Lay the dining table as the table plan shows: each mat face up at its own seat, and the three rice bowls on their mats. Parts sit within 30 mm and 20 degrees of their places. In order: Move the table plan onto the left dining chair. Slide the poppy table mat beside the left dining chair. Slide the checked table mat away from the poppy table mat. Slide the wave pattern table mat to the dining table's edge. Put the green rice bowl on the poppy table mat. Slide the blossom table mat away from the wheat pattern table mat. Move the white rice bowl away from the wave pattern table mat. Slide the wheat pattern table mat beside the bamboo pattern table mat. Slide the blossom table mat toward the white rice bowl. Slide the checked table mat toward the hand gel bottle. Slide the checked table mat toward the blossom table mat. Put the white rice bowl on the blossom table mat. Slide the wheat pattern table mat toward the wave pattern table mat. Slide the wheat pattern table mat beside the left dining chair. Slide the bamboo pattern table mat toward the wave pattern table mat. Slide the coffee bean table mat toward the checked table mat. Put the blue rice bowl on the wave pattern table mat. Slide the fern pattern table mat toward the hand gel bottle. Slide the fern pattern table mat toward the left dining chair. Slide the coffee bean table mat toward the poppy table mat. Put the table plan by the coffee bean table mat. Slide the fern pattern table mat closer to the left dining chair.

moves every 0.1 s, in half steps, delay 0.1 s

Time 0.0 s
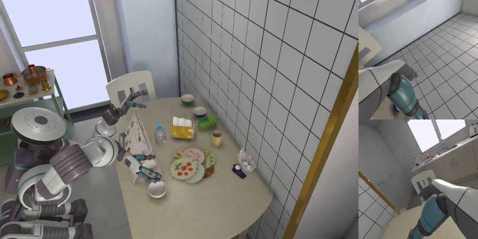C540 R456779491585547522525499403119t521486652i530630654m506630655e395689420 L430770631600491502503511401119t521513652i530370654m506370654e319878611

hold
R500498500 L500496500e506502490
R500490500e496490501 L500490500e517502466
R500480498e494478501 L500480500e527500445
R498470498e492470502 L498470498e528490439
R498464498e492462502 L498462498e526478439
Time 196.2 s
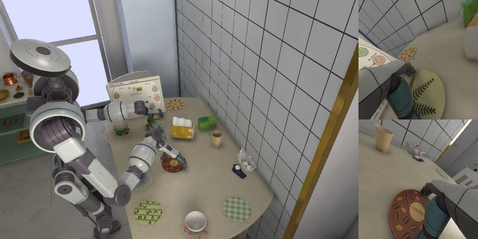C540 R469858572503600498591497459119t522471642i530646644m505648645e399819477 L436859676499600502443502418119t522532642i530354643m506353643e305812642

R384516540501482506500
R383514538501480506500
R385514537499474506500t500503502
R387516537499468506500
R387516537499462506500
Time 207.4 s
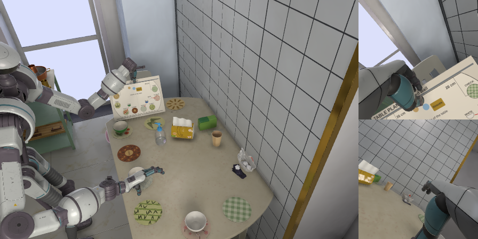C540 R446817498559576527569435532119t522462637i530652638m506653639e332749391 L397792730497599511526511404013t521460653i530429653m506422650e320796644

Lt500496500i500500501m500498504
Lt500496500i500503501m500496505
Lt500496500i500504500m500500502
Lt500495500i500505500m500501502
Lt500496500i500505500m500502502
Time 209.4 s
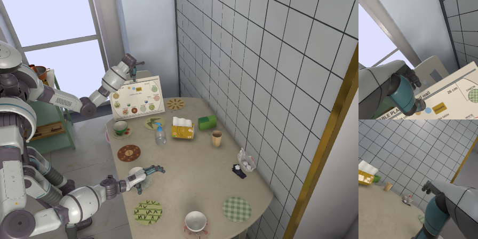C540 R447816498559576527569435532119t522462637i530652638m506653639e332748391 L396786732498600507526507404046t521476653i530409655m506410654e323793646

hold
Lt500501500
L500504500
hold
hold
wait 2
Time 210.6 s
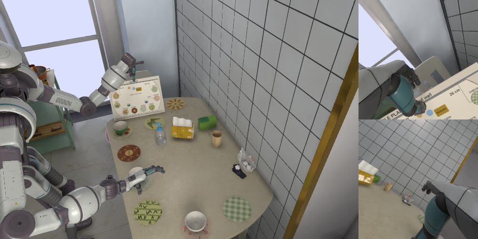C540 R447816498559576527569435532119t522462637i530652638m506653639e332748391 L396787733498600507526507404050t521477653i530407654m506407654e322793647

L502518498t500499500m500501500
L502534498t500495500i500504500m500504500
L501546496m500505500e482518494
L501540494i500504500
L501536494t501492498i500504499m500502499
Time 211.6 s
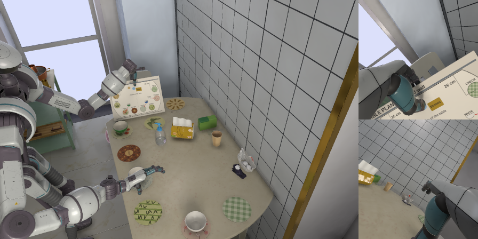C540 R447816498559576527569435532119t522462637i530652638m506653639e332748391 L396798732498600507526507404040t521472653i530411654m506412654e319797644

hold
hold
L502500500
L502498500
hold
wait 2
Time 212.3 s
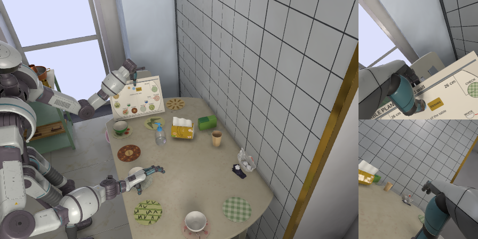C540 R447817498559576527569435532119t522462637i530652638m506653639e332748391 L396797732498600507526507404040t521472653i530412654m506412654e319797644

Lt500497500i500503500m500503500
Lt500496500i500504500m500505500
Lt500496500i500504500m500505500
Lt500496500i500504500m500505500
Lt500497500i500504500m500505500
Lt500497500i500504500m500505500
Lt500497500i500504500m500505500
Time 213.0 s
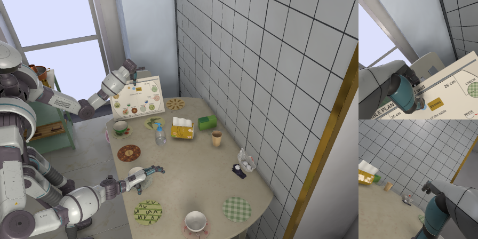C540 R447817498559576527569435532119t522462637i530652638m506653639e332748391 L396797732498600507526507404027t522466653i530418654m506421654e319797644

Lt500496500i500504500m500505500
Lt500496500i500504500m500505500
Lt500496500i500504500m500505500
Lt500496500i500504500m500501500
Lt499496500i500504500
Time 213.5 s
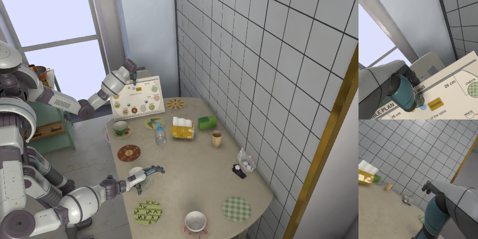C540 R447817498559576527569435532119t522462637i530652638m506653639e332748391 L396797732498600507526507404015t522461653i530425654m506427655e319797644

Lt499496500i500505500
Lt500496500i501500500
Lt500496500i500499500
Lt500496500
Lt500496500
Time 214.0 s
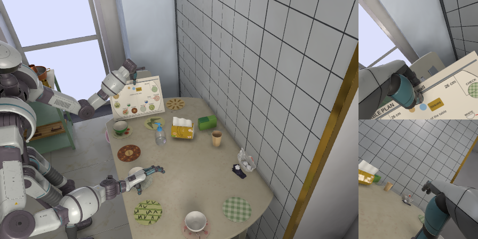C540 R447817498559576527569435532119t522462637i530652638m506653639e332748391 L396798732498600507526507404008t521455653i530426655m506427655e319797644

Lt500496500
Lt500496500
Lt500497499i500503499m500502499
Lt501491496i500508497m500504498
Lt502485494i500512496m500507497
Lt502485494
hold
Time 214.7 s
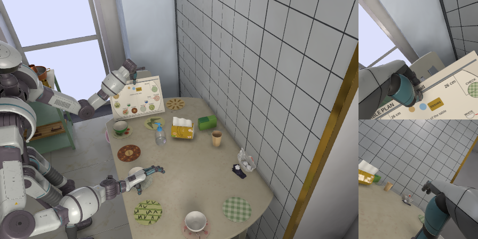C540 R447817498559576527569435532119t522462637i530652638m506653639e332748391 L396798732498600506526507404001t522450652i530429654m506428654e319797644

hold
L507490476
L514476450
L521458426
L521444420
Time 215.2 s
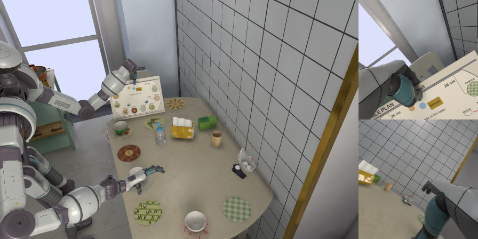C540 R447817499559576527569435532119t522462637i530652638m506653639e332748391 L398794725499600506527506404000t522449652i530430654m506429654e321797640

L518426424500504502500
L508412435500508502500
L492416434500516500500
L477428431500526500500e500508480
L466446428498534500500e489522468
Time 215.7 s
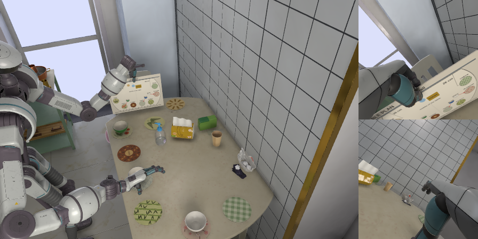C540 R447817499559576527569435532119t522462637i530652638m506653639e332748391 L400776707499600507518507402000t522449652i530431653m506430653e325797635

L463458424498538502500e485528458
L461470425498540502500e484530454
L461474427500540502500e485528452
L464478430500540500500e485526452
L466484430498540500500e485522452
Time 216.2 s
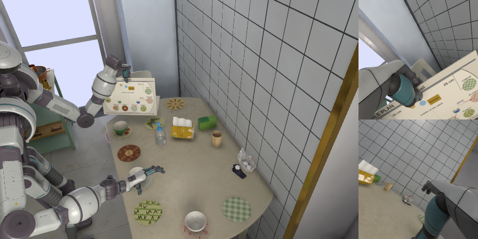C540 R447817498559576527569435532119t522462637i530652638m506653639e332748391 L390767688501600508485508402000t522449652i530430654m506430654e321804623

L469490431498540500500e483522452
L471494431498540500500e483520452
L471498431498540502500e485520450
L471496431498538502500e490516445
L473498432500538500500e494514436
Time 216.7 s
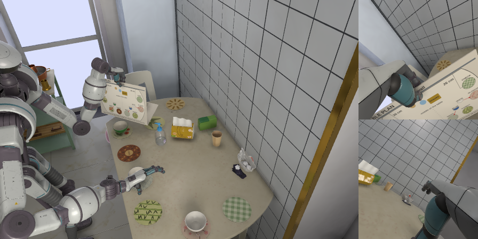C540 R447817498559576527569435532119t522462637i530652638m506653639e332748391 L382765670503600506451507413000t522449652i530430654m506430654e317809610

L474498430500540500500e500508424
L479500423498540500500e504502413
L485498413498536500500e508496404
L501500402498530502500e501496410
L514502395498522502500e494500424
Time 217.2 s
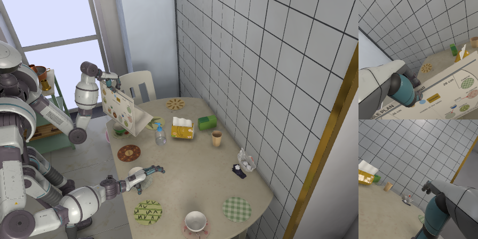C540 R447817498559576527569435532119t522462637i530652638m506653639e332748391 L377766650506600505425508434000t522449652i530430654m506430654e316810588

L524496394500516500500e490500443
L529502397498514500500e484504454
L533502397498512500500e485504467
L535500398498508500500e486504474
L542504401e490504484
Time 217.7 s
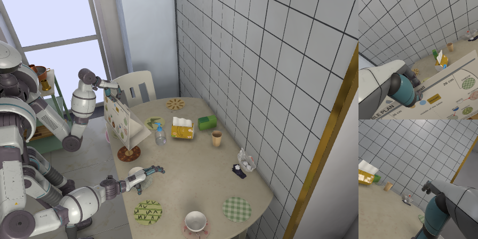C540 R447816498559576527569435532119t522462637i530652638m506653639e332748391 L384766623506600504417507445000t522449652i530430654m506430654e312811577

L550502403t500487495e499500494
L558504408500494500500e506496499
L565504414500488498500e516492499
L575506420498482498500e527486500
L579508430498478498500e535480503
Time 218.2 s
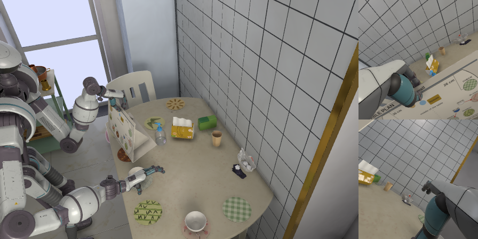C540 R447817498559576527569435532119t522462637i530652638m506653639e332748391 L398767599505600505419507441000t521449652i530430654m506429654e315810576

L574508447500480498500e536480504
L562508464500484498500e530482508
L535506484e518490506
L511498495
hold
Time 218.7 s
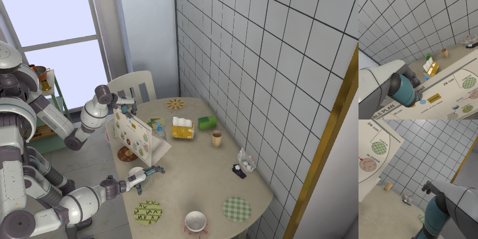C540 R447817498559576527569435532119t522462637i530652638m506653639e332748391 L413769589505600505428507431000t521449652i530430654m506429654e321806577

hold
hold
hold
L500518500e490510521
L499540496e480520541
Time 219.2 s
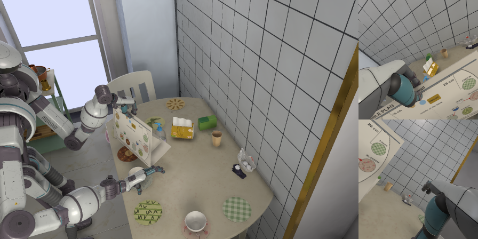C540 R447817498559576527569435532119t522462637i530652638m506653639e332748391 L413770589505600505428507431000t521449652i530430654m506429654e320807579

L497556497e472526561
L499558494e474522569
L498554492e476518567
L498552490e479514554
L498542492e482510541
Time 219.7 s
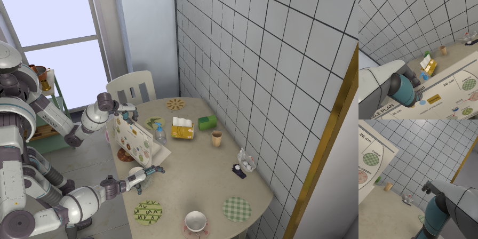C540 R447817498559576527569435532119t522462637i530652638m506653639e332748391 L413784587505600505428507431000t521449652i530430654m506429654e313812594

L501530496e489506535
L515520513e508494556
L532518532e522482581
L544520544t502488496i499508497m501505498e524478583
L547524545e516484556
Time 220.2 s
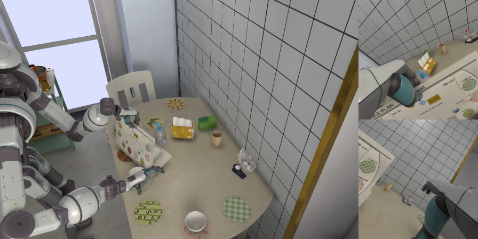C540 R447817498559576527569435532119t522462637i530652638m506653639e332748391 L417790590505600506428508431000t521448651i530430654m506429654e316810610

L544526544e509492531
L539524539e504496518
L532520532e503496512
L526516523e500496510
L516510515
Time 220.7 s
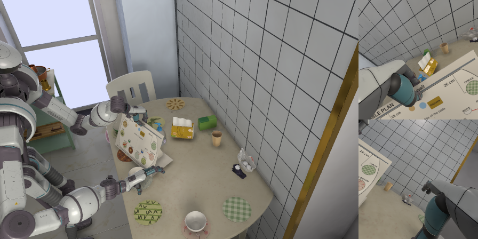C540 R447817498559576527569435532119t522462637i530652638m506653639e332748391 L427796600504600505428506431000t521448651i529428654m507428654e317808615

hold
hold
hold
Lt501492497i500509497m500505497
Lt500497499i500503499m500502499
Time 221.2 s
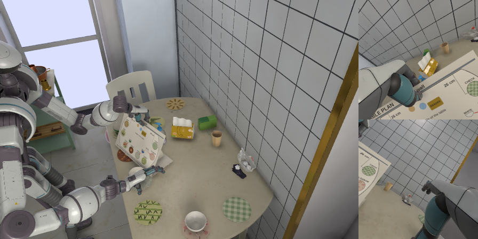C540 R447817498559576527569435532119t522462637i530652638m506653639e332748391 L428796601504600504428506431000t521448651i530428654m507428654e317808616

Lt500501500i500499500m500499500
hold
Lt500501500m500499500
L500502500500498500500t500501500i500500499
Lt500503500i500498500m500497500
L500500500t500511501i500493500m500494499
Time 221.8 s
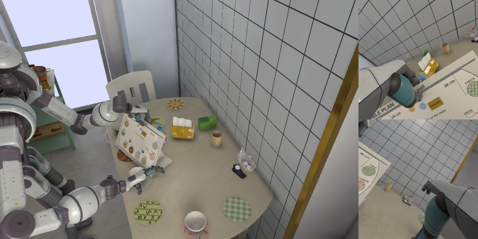C540 R447817498559576527569435532119t522462637i530652638m506653639e332748391 L428797601505600505428507430004t521450652i530425654m506426655e317808615

Lt500516501i500491500m500491499
Lt500516501i500488500m500490500
Lt500514501i500489501m500490501
Lt500512500i500489500m499489500
Lt500512500i500490500m499489500
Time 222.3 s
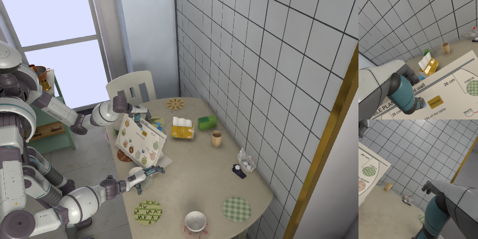C540 R447817498559576527569435532119t522462637i530652638m506653639e332748391 L428797601505600505428507430040t521471653i530410655m506412655e317808616

Lt500512500i500489500m500489500
Lt500512500i500489500m500490500
Lt500511500i500489500m500489500
Lt500511500i500489500m500489500
Lt501511500i500490500m500489500
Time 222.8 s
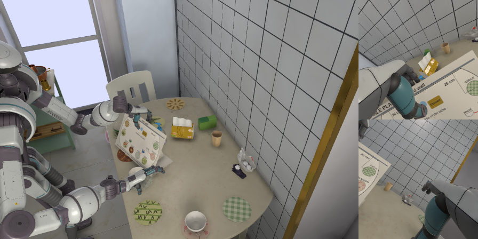C540 R447817498559576527569435532119t522462637i530652638m506653639e332748391 L428797601505600505428507430076t521489653i530392655m506394655e317808616

Lt501511500i500490500m500490500
Lt501509500i500493500m500490500
Lt500510500i500489500m500489500
Lt500505501i500493500m500489500
Lt500511498i500489496m500489498
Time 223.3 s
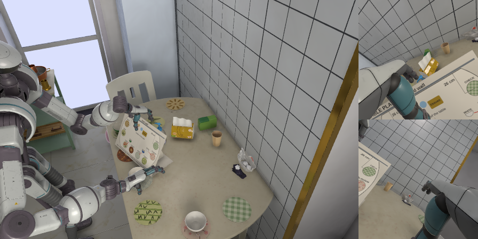C540 R447817498559576527569435532119t522462637i530652638m506653639e332748391 L428797601505600505428507430110t522506653i530375655m506376655e317808616

Lt500512496i500488495m500490497
Lt500514494i500488494m500490495
Lt500511495i500486492m500491495
Lt499510493i500486490m500489492
Lt499511493i500486489m500489492
